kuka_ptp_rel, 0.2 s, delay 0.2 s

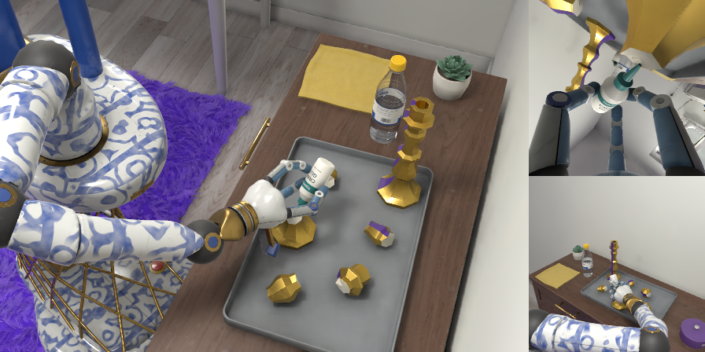R joints 52 80 62 115 35 29 133, 499 234 911, 9 98 -17, -100 10 1, 33, tips 0 -36 149, 16 10 147, -17 10 147. Torso joints 521. Base. Camera 939 -371 1835, -42 47 -77, 74 67 0

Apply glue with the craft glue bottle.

PTP_REL {A1 0.41, A2 -0.05, A3 -0.34, A4 0.10, A5 -0.15, A6 0.41, A7 -0.18}
GRIP(18.3)
